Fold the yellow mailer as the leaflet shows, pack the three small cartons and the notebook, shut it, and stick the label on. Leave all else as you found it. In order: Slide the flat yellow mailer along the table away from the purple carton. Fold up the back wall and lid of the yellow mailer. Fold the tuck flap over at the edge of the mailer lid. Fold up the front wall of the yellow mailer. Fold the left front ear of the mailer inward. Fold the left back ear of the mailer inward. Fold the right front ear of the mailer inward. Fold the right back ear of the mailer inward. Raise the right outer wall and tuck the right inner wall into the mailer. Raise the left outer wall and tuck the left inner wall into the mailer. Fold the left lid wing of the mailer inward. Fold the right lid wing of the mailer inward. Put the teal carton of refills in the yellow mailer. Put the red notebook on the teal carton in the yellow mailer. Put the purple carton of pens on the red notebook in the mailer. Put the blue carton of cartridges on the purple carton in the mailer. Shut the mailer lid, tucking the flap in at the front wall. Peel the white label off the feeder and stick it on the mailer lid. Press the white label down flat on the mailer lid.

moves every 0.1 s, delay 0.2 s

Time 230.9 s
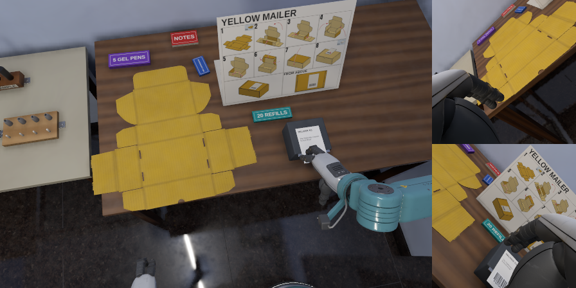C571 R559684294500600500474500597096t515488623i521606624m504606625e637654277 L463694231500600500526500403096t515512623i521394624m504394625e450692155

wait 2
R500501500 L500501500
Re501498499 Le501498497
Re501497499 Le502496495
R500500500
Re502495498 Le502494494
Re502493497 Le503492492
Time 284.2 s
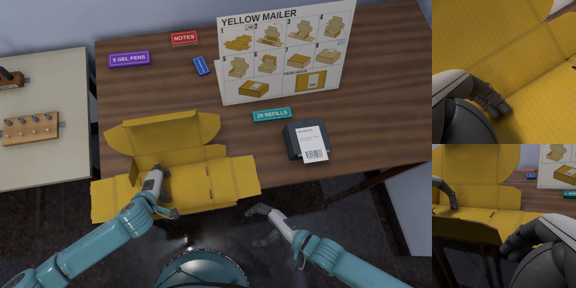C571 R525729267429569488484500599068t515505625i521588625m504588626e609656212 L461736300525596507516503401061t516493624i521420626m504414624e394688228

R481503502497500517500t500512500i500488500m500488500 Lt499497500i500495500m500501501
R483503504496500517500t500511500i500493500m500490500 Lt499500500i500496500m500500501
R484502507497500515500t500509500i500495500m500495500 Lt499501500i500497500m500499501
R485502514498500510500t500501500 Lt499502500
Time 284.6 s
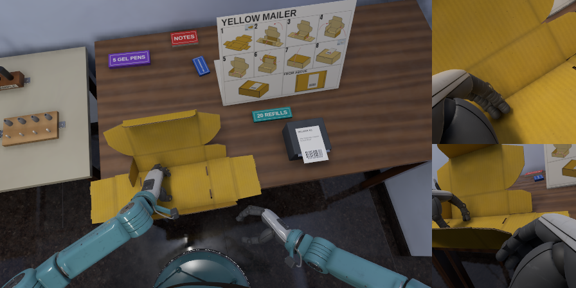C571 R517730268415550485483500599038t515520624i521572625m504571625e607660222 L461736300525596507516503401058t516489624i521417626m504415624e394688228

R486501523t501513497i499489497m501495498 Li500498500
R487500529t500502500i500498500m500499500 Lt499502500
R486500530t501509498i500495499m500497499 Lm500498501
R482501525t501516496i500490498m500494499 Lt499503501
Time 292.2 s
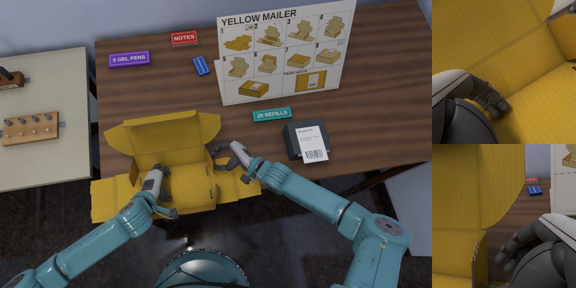C571 R499732320424564492490501599028t515525624i521568625m504568625e586671256 L461736300526596507515503401063t516492624i521413626m505413625e393688228

hold
hold
L500500500
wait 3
R512495497506497496500t500498500i500502500m500502500
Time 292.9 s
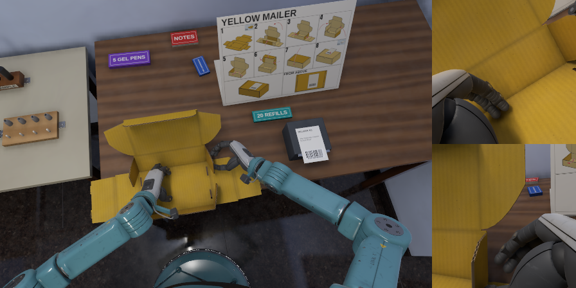C571 R499731320424564492490501599028t515525624i521568625m504568625e587671256 L461736300526596508516504401064t516492624i521413626m504413625e394688227

R523491493513493491500t500492500i500508500m500508500 Lt500503501i500497501m500497501
R524490490518490487500t500487500i500513500m500513500 L499498498499499501500t500510501i500491501m500491501
R517491490521488485500 L498495496t500514500i500489500m500486500
R513492490523487483500 L499494497t500512499i500489499m500488500
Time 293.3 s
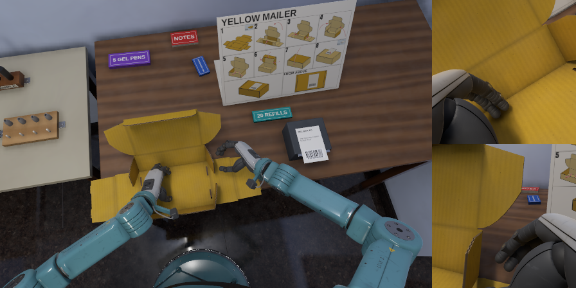C571 R505729318430571495483490598038t515521624i521573625m504573625e590669253 L461736300526596508516504401068t515494625i521411626m504412625e394688227

R513492489523487483500 L499492499
R514493488522488482500 L500482500
R514493488522488482500 L500472500
R513494488522488481500 L501466498501500501500
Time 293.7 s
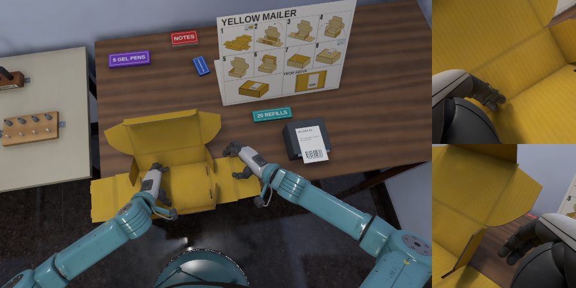C571 R512726314449586510461467586055t515512624i521581625m504582625e596667246 L461732299526596507516503401095t515508624i521398625m504398626e393688227

R513495486522488481500 L502466494501500502500e498495509
R512498483522489480500 L505473484502500505500e501498505
R511501480522490479500 L508483474503500507500e506503499
R510504476521493479500 L510492468503499509500e510508494
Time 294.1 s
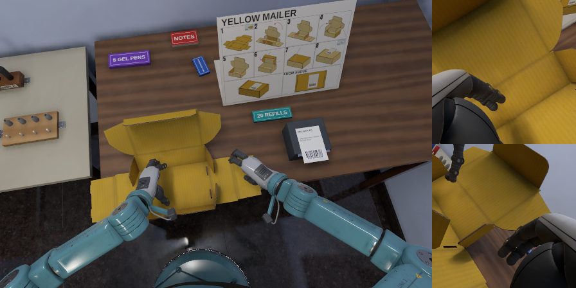C571 R518724309471590531437457565055t515512624i521581625m504582625e601665239 L461719297524597509516505401095t515508624i521398625m504398626e392686230

R508507473522495479500 L510498468503499509500e512509493
R507509472524495483500 L508503475503499507500
R507510473526494488500 L506509484502500505500
R507510476525493491500 L503515492
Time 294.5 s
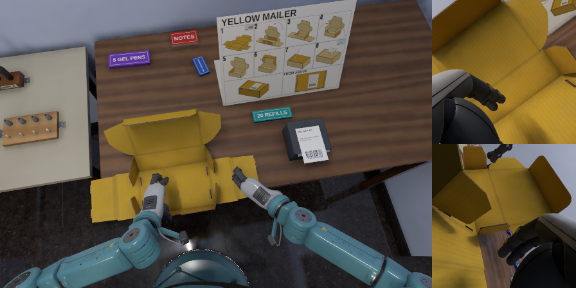C571 R523725300493582557419462544055t515512624i521581625m504582625e601668226 L464716285512598514516512402095t515508624i521398625m504398626e395688228

R507511479522494493500 L500519497
R508512480522495493500e423525426 L499523500
R508513477525496492500e421517444 L499530503
R507512476528497491500e437509466 L499536504
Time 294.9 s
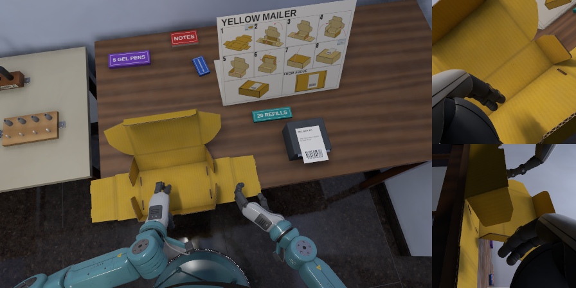C571 R526729291496556583410462521055t515512624i521582625m504582625e576682187 L465724282509599515516513402095t515508624i521398625m504398626e397690224

R506512477529496489500e462506486 L499535504
R505513481529495487500e485506502 L500529503
R505518487529493486500e501510517 L501521502500500500500
R504523494527492487500e509515531 L500514500
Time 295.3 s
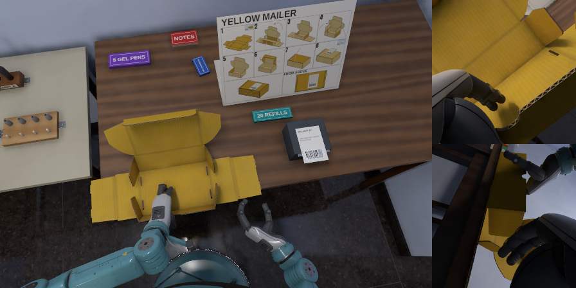C571 R528733282496525597405470504055t515512624i521582625m504582625e559685178 L465736283509599515516513402095t515508624i521398625m504398626e397691222

R502531503523493489500e509520544 L499511499
R501532508517494492500
R500520506
hold
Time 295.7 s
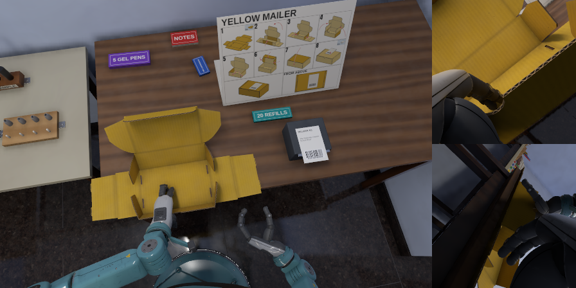C571 R529742281488490599402488486055t515512624i521582625m504582625e561690189 L465739284508598518516517403096t515509624i521398625m504397624e398692221

hold
R500501501500500500500 L499509500
hold
Lm500501502
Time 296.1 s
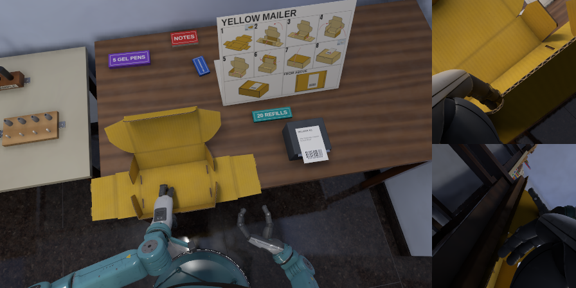C571 R529745281485486598402491484055t515512624i521582625m504582625e561693197 L465739284508598519516517403096t515509624i521398625m504397624e398692221

Li500499499m500504502
R499505506 Li500505500m500509502
R498510512 L498509502i500510500m500514501
R497510520 L498509503m500514501
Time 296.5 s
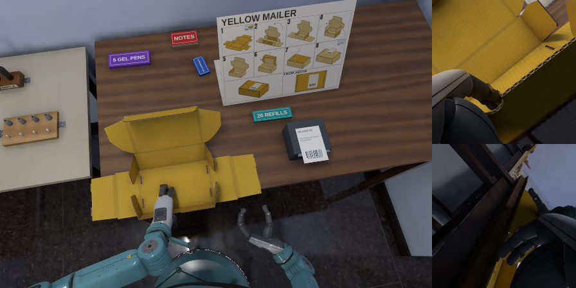C571 R529745282485486598402491484055t515512624i521582625m504582625e560694197 L465739284508598519516518403095t515509624i521399626m504397624e398692221

R496506524 L498509502i500505498m500513501
R497500522499500499500 L499509500i500506499m500508502
R498495516497500499500 L499509500i500504500
R499485509494500499500 L499509500i500503500m500507502
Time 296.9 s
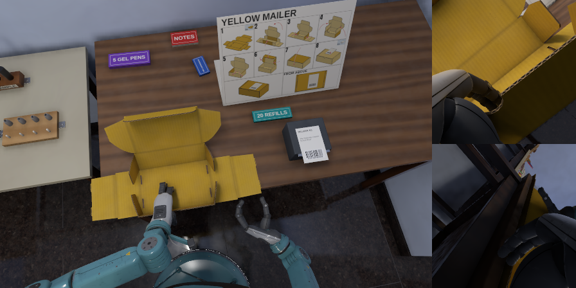C571 R528748290485485598402491484055t515512624i521582625m504582625e559696205 L465739286508598519516518403087t515509624i521409625m504404623e398692222

R500475504490499499500 L499510501m500507502
R499472502488498502500 L498510501m500507502
R497476503487498506500 L498510501
R495482505486498511500 L498510502t500496501i500502500m500502502
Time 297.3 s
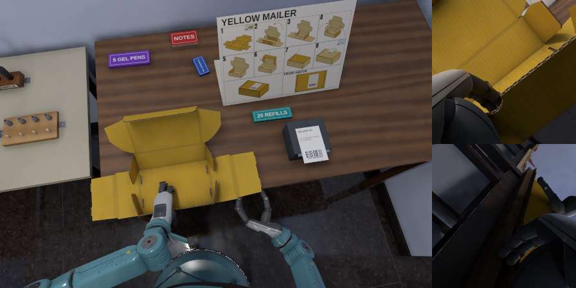C571 R528741293484496599402491484055t515512624i521582625m504581625e563694201 L465738287508598519516518403084t515509624i521413625m504407623e398692222

R494487507486498513500 L498510502t500492502i500505500m500503502
R494490507487497514500 Lt500492502i500505500
R494491507488497515500m499501500 Li500504500m500502502
R494492506489497516500 Lt500497500
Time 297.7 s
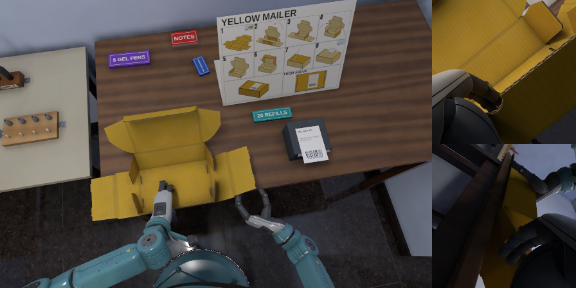C571 R526735294481513597405473485055t515512624i521582625m504581625e570690197 L464738288508598519516517403076t515504625i521415625m504410623e398691223

R494493504491496517500m499502500
R494494504491496517500 Lt500499500i500503500m500501502
R495494504491496517500 Lt500499500i500504500m500502502
R494495504491496517500 Lt500498500
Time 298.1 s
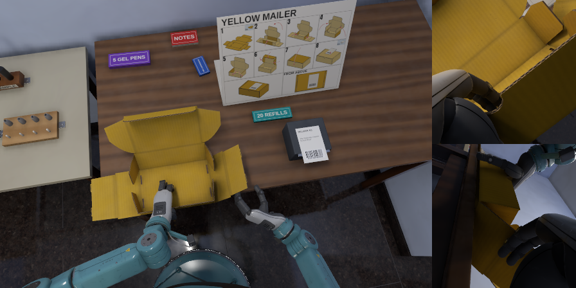C571 R523732296471521594415449485055t515512624i521582625m504581625e573690201 L464738288508598519516518403071t516499626i521416625m504411623e398691223

R494494504491496517500m500501500
R493492505490494515500 Li500504500m500502502
R491490505490492513500
R489488506490490512500
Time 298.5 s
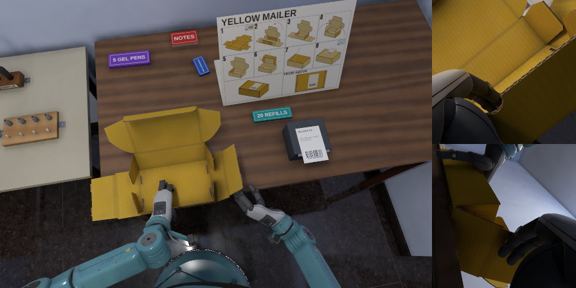C571 R520729297460524588431428489055t515512624i521582625m504582625e573691205 L464738288508598519516518403069t516498626i521417625m504411623e398691223

R487486506489489511500m501501500 Li500504500m500502502
R485486506489487510500 L499511498
R483487505490487510500m500499500
R480488503491486509500i500502500 Lm500502502
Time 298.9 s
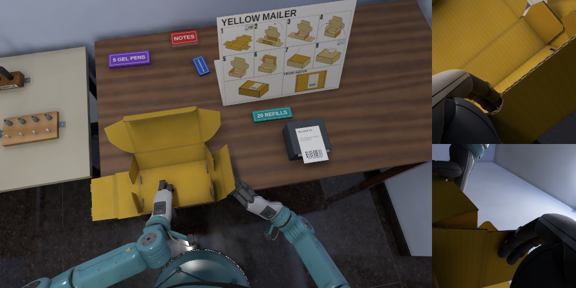C571 R515724299443528577446416491055t515512624i521581625m504583625e576690211 L464738288508598519516518403068t516498626i521417625m504411623e398691223

R477488502491485509500
R475491502491484507500 Lt499499500
R474495502491484504500
R477498502492484498500
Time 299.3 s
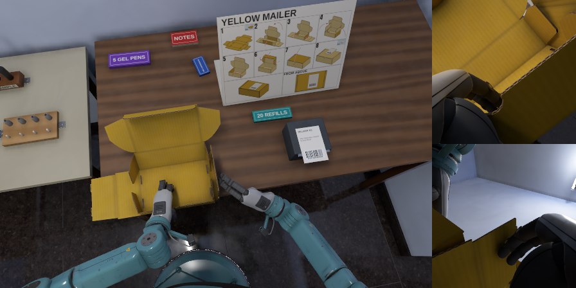C571 R506719299425528560460409493055t515512624i521581625m504582625e578690220 L464738288508598519516518403068t516497626i521417625m504412623e398691223

R483500502494485492500i501502500
R488500502495486488500i501503501
R492501502496488486500
R494502502496489485500
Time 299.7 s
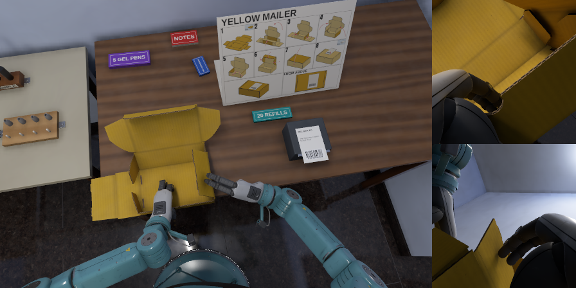C571 R497718299416540536455411493055t515512624i521582625m504582625e580687234 L464738288508598519516518403067t515497626i521417625m504412623e398691223

R494502502495489484500i501500500
R494503502495489485500
R495503503495490487500i501499500
R496503502496493491500i501498500
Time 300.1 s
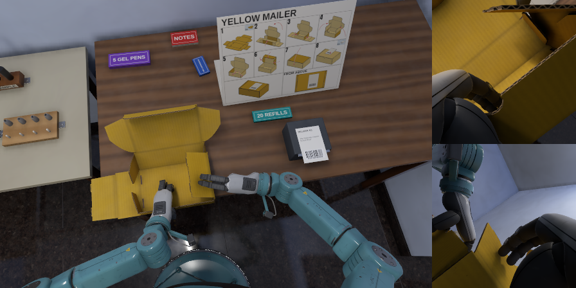C571 R495719299421557522440420491056t515512624i521584626m504582625e584681242 L464738288508598519516518403067t515497626i521417625m504412623e398691223

hold
Ri500497499
hold
Ri501496500
